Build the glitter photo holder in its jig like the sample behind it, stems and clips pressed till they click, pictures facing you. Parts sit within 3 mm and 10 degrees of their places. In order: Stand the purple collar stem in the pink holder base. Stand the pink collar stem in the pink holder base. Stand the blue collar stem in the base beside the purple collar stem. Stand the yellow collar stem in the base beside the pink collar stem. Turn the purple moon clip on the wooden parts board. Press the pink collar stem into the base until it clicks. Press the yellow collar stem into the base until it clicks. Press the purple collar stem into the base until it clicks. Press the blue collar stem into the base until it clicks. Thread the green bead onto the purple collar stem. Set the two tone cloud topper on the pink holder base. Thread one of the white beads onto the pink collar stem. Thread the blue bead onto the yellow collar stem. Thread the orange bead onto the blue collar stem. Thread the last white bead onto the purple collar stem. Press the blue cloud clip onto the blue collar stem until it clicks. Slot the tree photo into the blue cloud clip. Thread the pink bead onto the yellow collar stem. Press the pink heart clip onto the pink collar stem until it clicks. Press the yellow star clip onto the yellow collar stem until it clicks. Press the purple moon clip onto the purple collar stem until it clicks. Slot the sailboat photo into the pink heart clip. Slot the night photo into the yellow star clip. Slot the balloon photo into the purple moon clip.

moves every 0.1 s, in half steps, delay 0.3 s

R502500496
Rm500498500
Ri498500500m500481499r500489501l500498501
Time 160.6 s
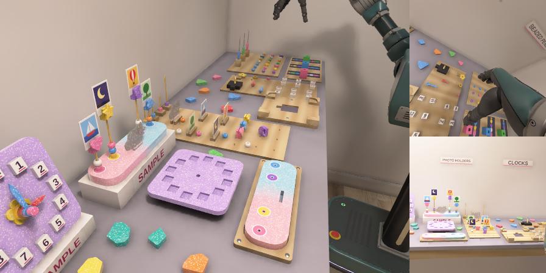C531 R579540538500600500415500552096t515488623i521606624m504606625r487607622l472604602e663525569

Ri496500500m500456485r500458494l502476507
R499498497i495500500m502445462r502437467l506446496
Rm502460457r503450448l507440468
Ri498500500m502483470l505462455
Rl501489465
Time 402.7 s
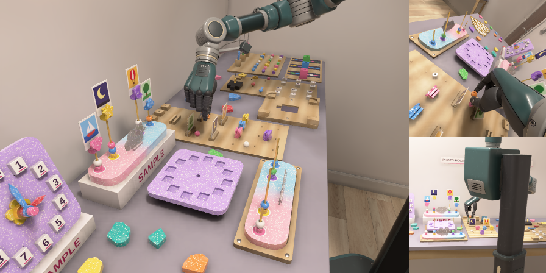C531 R499588422501600500476500403004t516532625i516559626m507545566r490542559l478540553e573526483

R502496500e510538476
R502492500e502516489
R502486500502498502500
R504482497
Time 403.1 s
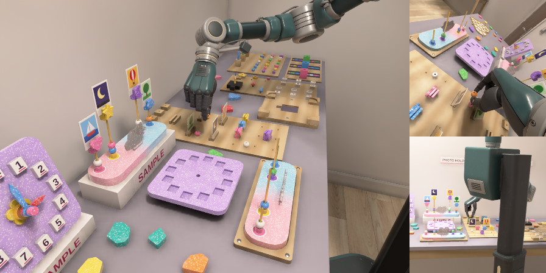C531 R498587422501600500476500403004t516532625i516559626m507545566r490542559l478540553e576537477

R516482501499508496500
R533486504496520489500
R550494509495526485500
R559500512493530483500
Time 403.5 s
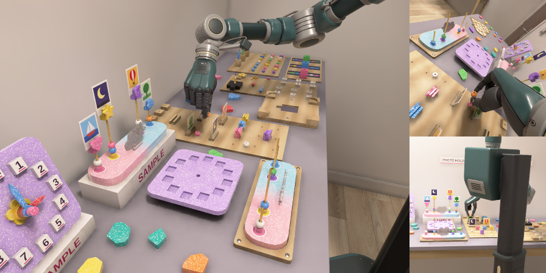C531 R498586422500600500476500403004t516532625i516559626m507545566r490542559l478540553e577538476

R561506512491534483500
R561508512491534483500
R561510512491532483500
R561514512489532484500t500507498
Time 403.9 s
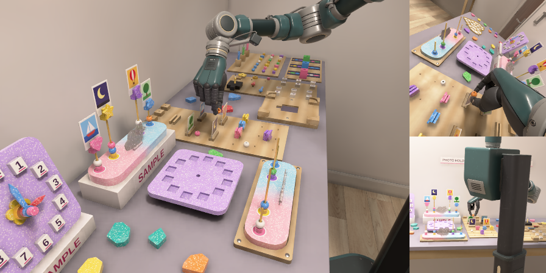C531 R508584424510599496460500408004t516532625i516559626m507545566r490542559l478540553e584536482

R561516512487534484500
R563516511485534484500
R563518511485532486500
R563522511485532486500
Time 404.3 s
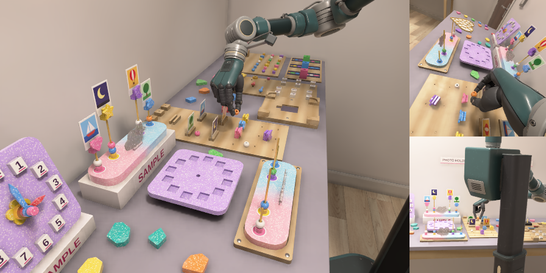C531 R520586427520597485439500421004t516532625i516559626m507545566r490542559l478540553e597532489

R561524514486532488500
R559526514484532489500
R553528513486528490500e587524473
R544528508489524494500e573528467
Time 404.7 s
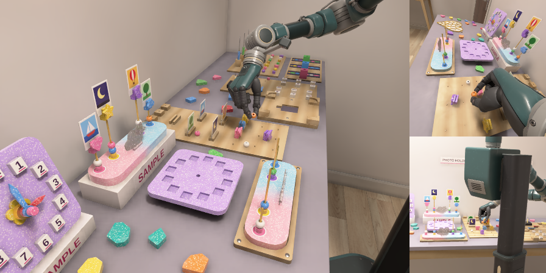C531 R533590429524592469421500438004t516532624i516559626m507545566r490542559l478540553e613531492

R531526505491518495500
R523524502493512497500
R513520502495508497500
R506518501498506498500
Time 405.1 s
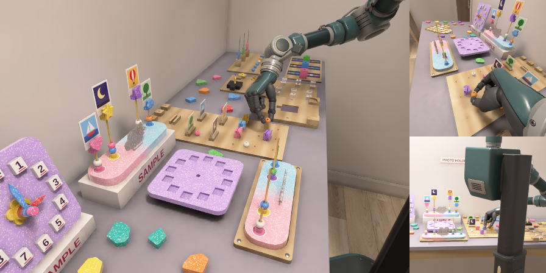C531 R543595431522587456411500455004t516532624i516559626m507545566r490542559l478540553e631535487

R504512499498504500500
hold
hold
hold
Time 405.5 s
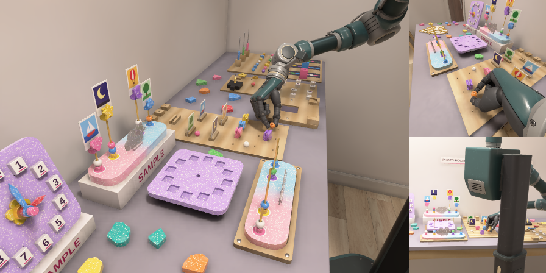C531 R548600432520584450407500463004t516532624i516559626m507545566r490542559l478540553e636537484

hold
hold
R498500498
hold
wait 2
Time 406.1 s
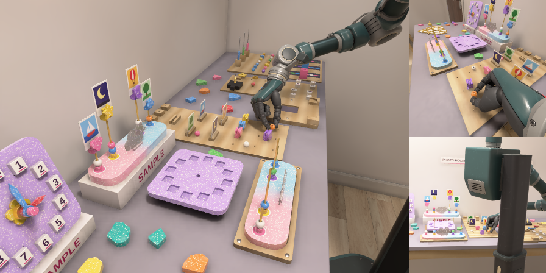C531 R548600432519584450407500464004t516532624i516559626m507545566r490542559l478540553e637538483

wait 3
R499506496
R499512496
R502512498
R502510500
R502508500
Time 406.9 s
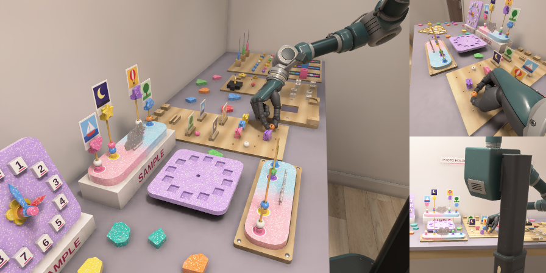C531 R548601432519584450407500464004t516532624i516559626m507545566r490542559l478540553e636538483

R500504498
R500502498
hold
hold
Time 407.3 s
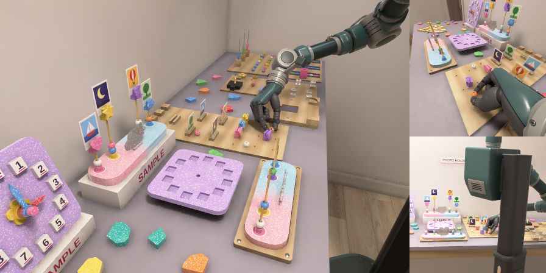C531 R548603432519584450407500464004t516532624i516559626m507545566r490542559l478540553e636539482

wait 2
Rt499504499i500496499
Rt500501500i500499500
Rt500499500i500501500
Rt500498500i500501500
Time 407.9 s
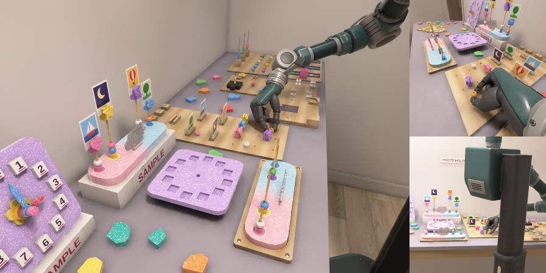C531 R548603432519584450407500464004t516533624i516559626m507545566r490542559l478540553e636539482

Rt500498500i500502500
Rt500497500i500503500
Rt499493500i499508499m500500502r500500502l500500502
Rt499492499m500499505r500500503
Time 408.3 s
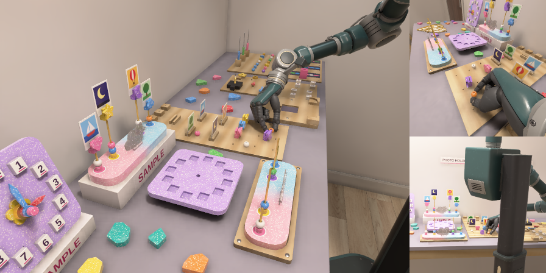C531 R548603432519584450407500464006t516531625i516560626m507545566r490542559l478540553e636539482

Rt499493500i499504500r500501503
Rm499499504r500500502l500500502
Ri500499500m499500502r500500502
Rt500502500i501498500m500500503r500498504l501499504
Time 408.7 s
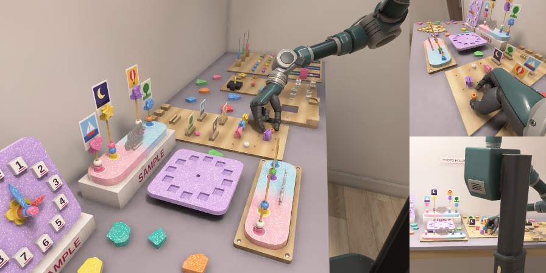C531 R548603432519584450407500464016t515525624i515568625m507544570r490542561l478540555e636539482

Rt500506499i501495499m500500501r500498502l501499502
Rm500500498r500499499l501500499
Rt500502500i500501500m500500501r500500501l500500501
hold
hold
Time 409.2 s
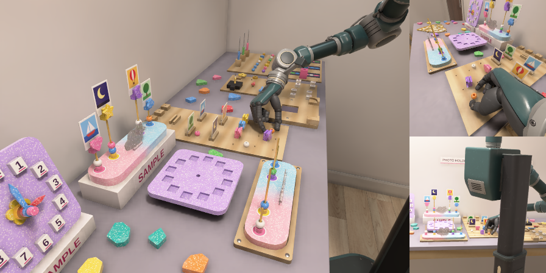C531 R548603432519584450407500464017t515523624i515567626m506543573r490541565l478540558e636539482

hold
Ri499501500
hold
Rt499499501
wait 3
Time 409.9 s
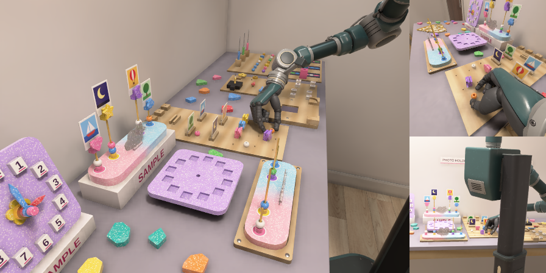C531 R547603432519584450407500464013t515527624i515567625m506543574r490541566l478539560e636539482

R502502498
hold
Rt499498500
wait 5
R502496498
R502492498t499497500
R500482498t499499500
R500476498502502500500t500501500
R501474496511506502500
R503474493521508506500
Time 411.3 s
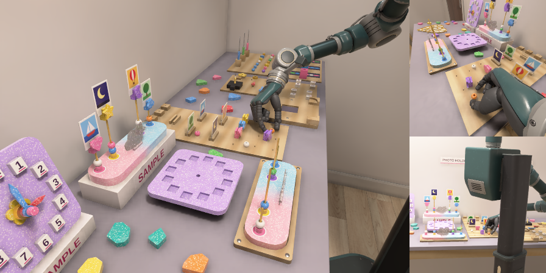C531 R548602432520584450407500464015t515525625i515567625m506543574r490541566l478539560e636539483

R505472493528512509500
R506470491532514511500
R506470491532514511500
R505470493532514511500
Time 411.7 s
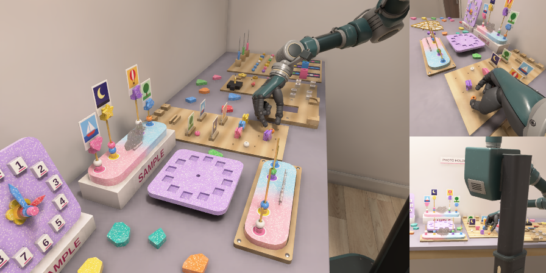C531 R548597432515589458405501468014t514526625i515567625m506543574r490541566l478539560e638535485

R503476495530512507500
R501482496523510504500
R502490498517506503500
R502496498513504504500
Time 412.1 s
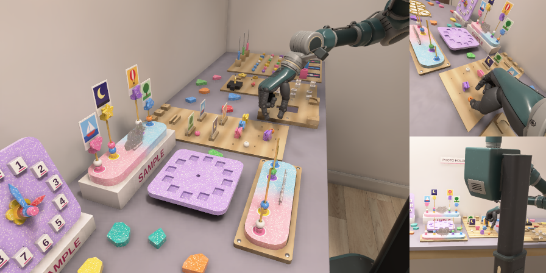C531 R549591432505597478402500478014t515526625i515567625m506543574r490541566l478539560e644536481

R501502496511504502500
hold
R502502498504500499500
R502502498502500500500
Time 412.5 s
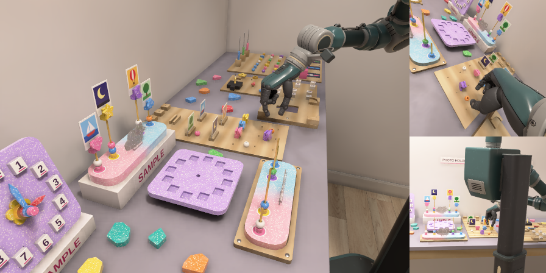C531 R549589432502599490402500483014t515526625i515567625m506543574r490541566l478539560e647541476

hold
R500500498
hold
Rt500496501i500505501m499501503
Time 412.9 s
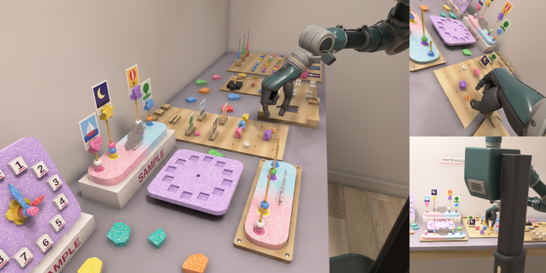C531 R549590432502600492401501483014t515526625i515567625m506543574r490541566l478539560e647542475

Rt500486502i501513502m499503520
Rt500473501i503527501m498523542
Rt501470498i507530498m498555544
Rt501479497i506520498m501551528
Rt500487497i505509499m502532508
Rt500493498i503504499m502514500
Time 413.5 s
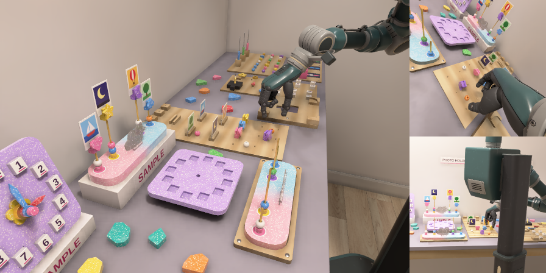C531 R549590432502600492401500483038t514512627i516582627m505547598r490541566l478539560e647542475

Ri502503499m501510500
hold
hold
hold
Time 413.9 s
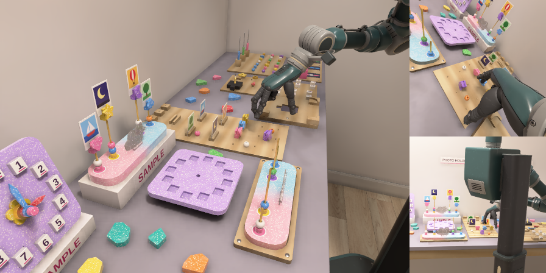C531 R549590432502600492401500483096t515489623i523602626m506599626r490541566l478539560e647542475

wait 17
R500498498t500507502i500498501m500498500
Rt500512502i500492501m500493500
R500506498t500516501i500488500m500488499
R500518498i500489500m500489500
R502520498t500509500i500490500m500489500
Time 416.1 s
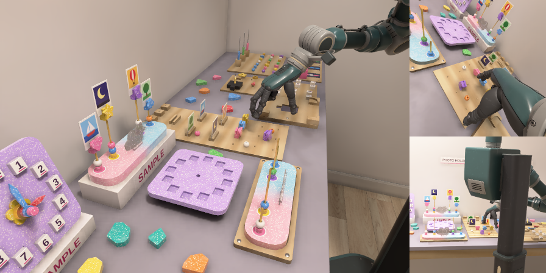C531 R549590432502600492401501483096t515489623i524604625m506606626r490541566l478539560e647542475

R500514498t500511500i500488500m500488500
Rt500514500i500489500m500488500
R500502498t500511500i500490500m500488500
Rt500509500i500488500m500488500
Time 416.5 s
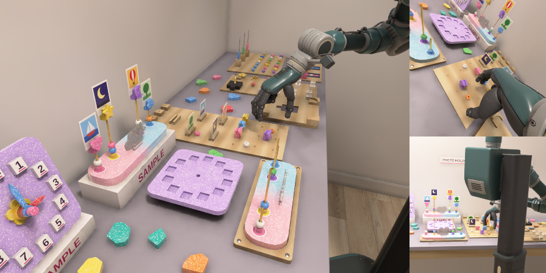C531 R549592432502600492401501483071t515505625i524590626m506592626r490541566l478539560e647543474

Rt500509500i500487500m500488500
Rt500509500i500494500m500489500
Rt500504500i500496500m500494500
Rt500500499i500497499m500499499
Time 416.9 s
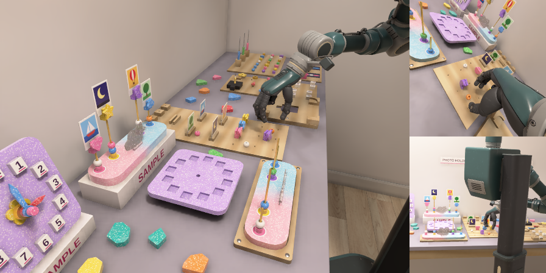C531 R549593432502600492401500483041t515519625i524575626m506576626r490541566l478539560e647543474

Rt500505499i499495499m500497499r500500498l501500499
Rt500502500i500499500m500499500r500499500l501500500
hold
Rr500500501
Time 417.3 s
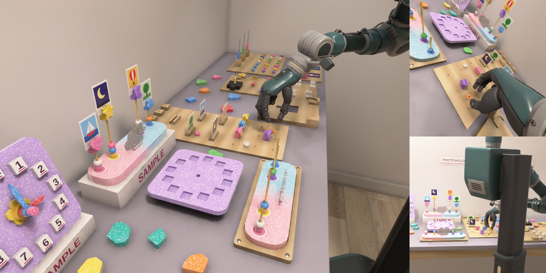C531 R549593432502600492401500483025t515526625i524566626m506567625r490541566l478539560e647543474

R499502496
R501514496
R501526496
R499536496
R499540496
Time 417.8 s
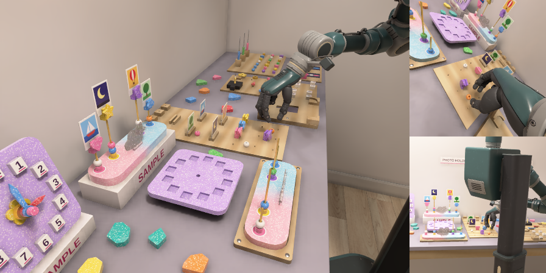C531 R549593432502600492401500483022t515528625i524565626m506566625r490540566l479539560e647543474

R499532496
R500520498
hold
hold
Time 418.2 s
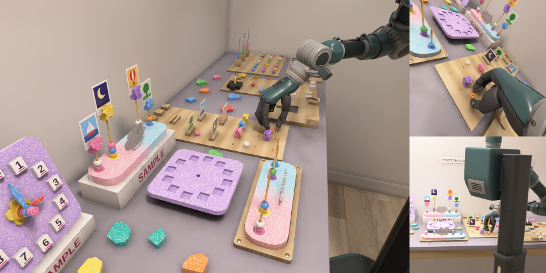C531 R549600431502600492401501483022t515528625i524565626m506566625r490540566l479539560e647545472

hold
R502500498t500506500i500494500m500495500
hold
Rt500506500i500494500m500495500
R500500498t500505500i500494500m500495500
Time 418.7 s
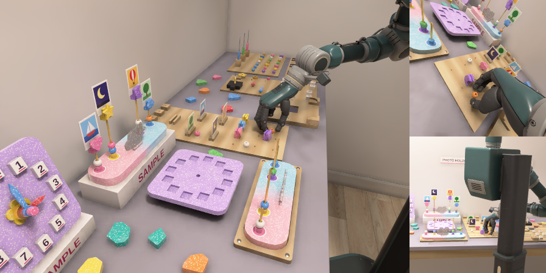C531 R549603431502600492401500483022t515528625i524565626m506566625r490540566l479539560e648546471

Rt500501500i500494500m500495500
Rt500503499i499498499m500499499
Rt501508497i499498498m500498498r500500499l500500499
Rt501512496i499498498m500498498r500500497l500500497
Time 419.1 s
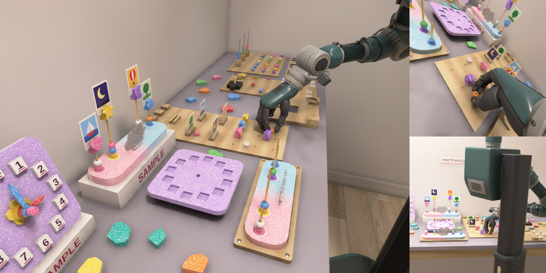C531 R549603431502600492401500483011t515534625i524559626m506560626r490540566l479539560e648546471

Rt501510497i499496499
Ri499495499m499496499r500500497l501500497
Rr500500497
Rr500500497l501501498
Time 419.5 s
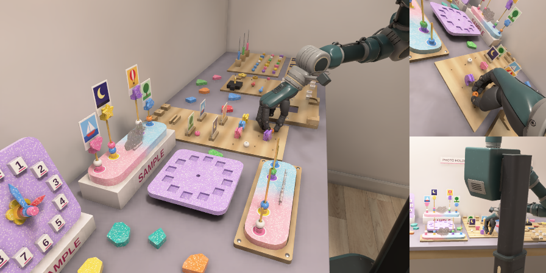C531 R549603431502600492401501483009t515535624i524558625m507560625r490540565l479539558e648546471

Rm500496498r500500497l500500498
R500496498
R500488498r500501497l500500498
R500476498
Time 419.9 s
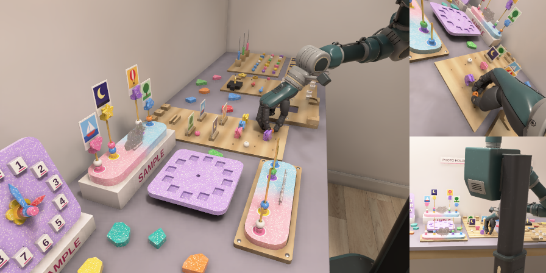C531 R549603431502600492401500483008t515535624i524558626m506559625r490540561l479540555e648546471

R502462498
R500452490500494500500t500508498r499501498l500501499
R495448474500484502500
R492450457500476502500
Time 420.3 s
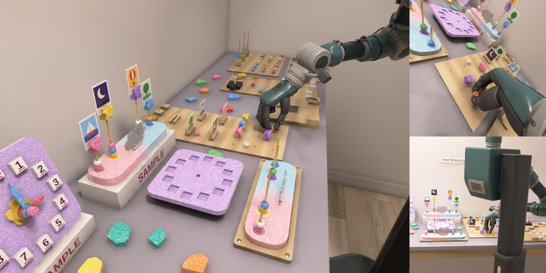C531 R549601431502600492401500483007t515536624i524557626m506559625r490541558l479540553e648545471

R490458443500470500500r500502499l500501499
R489468435500466500500
R488476431500464500500
R490480431498464500500
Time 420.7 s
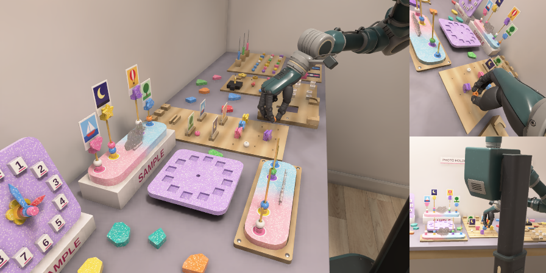C531 R548590427501600492403499474007t515536624i524557626m506559625r490541556l478541552e643542477

R488482433498464500500
R488484433500464500500
R488488431500466500500
R490490431498466500500
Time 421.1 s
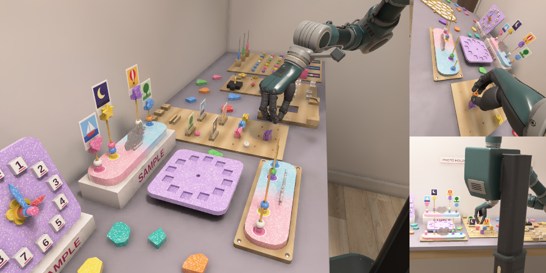C531 R546584413503600492413499450007t515536624i524557626m506559625r490543556l478542551e628543482

R490492433498466500500
R491494439498468500500t499507498
R493496448498474500500
R495498460498480500500
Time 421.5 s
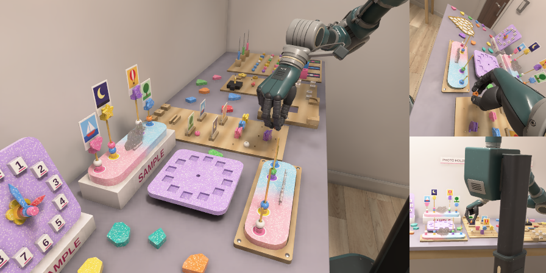C531 R543582399505600493429499430007t515536624i524557626m506559625r490543556l478542551e611546481

R497500470500486500500
R498502478500490502500
R501504484500492500500
R502506489
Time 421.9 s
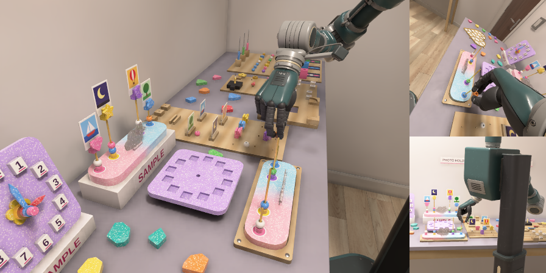C531 R541581388506600494444498417007t515536624i524557625m506559625r490543556l478542551e599549476

R501502496500498500500
R502500498
hold
hold
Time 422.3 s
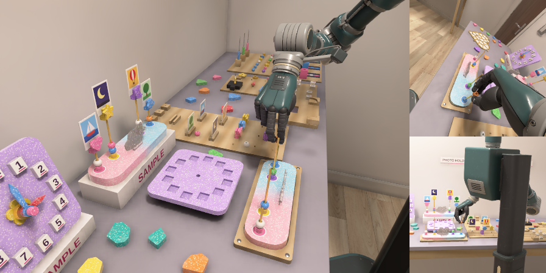C531 R541582384506600494449498414007t515536624i524557625m506559625r490543556l478542551e596550474

hold
hold
R504500499
hold
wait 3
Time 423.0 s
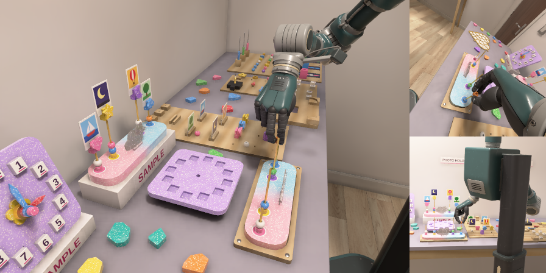C531 R541582384506600494450498414007t515536624i524557625m506559625r490543556l478542551e596550474

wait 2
R506504499
R508508501
R506508501
R504506499
R502506500
R502506500
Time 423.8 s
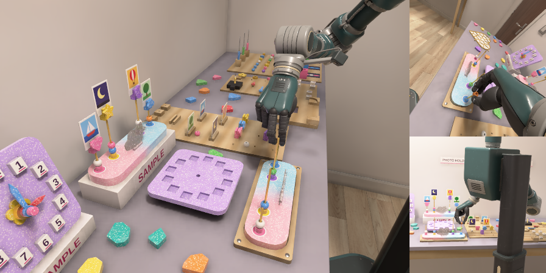C531 R542583385506600494450498414007t515536624i524557625m506559625r490543556l478542551e597550474

R502504500
R502504498
Rt499508497m500495498
R502502500
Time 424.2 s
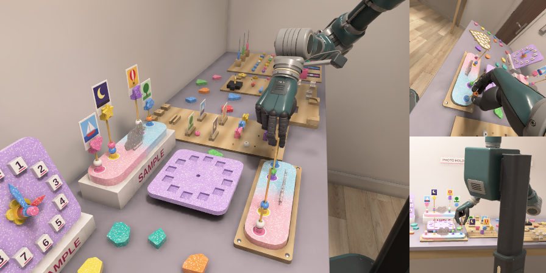C531 R542584385506600494450498414007t515536624i524557625m506559625r490543556l478542551e598550474

R502500500
hold
R502502500
R502512500e511504496
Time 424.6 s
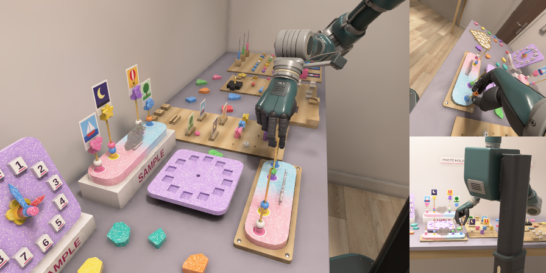C531 R542585385506600494450498414007t515536624i524557625m506559625r490543556l478542551e598551474

R502526500e515508495
R502538498
R502542498
R502532500
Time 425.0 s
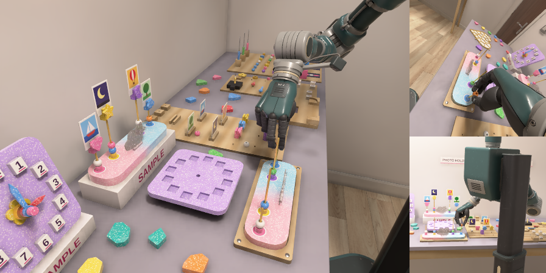C531 R542587385506600494450498414007t514536624i524557626m506559625r490543556l478542551e599551474

R502520500
hold
R502504500
R502500500
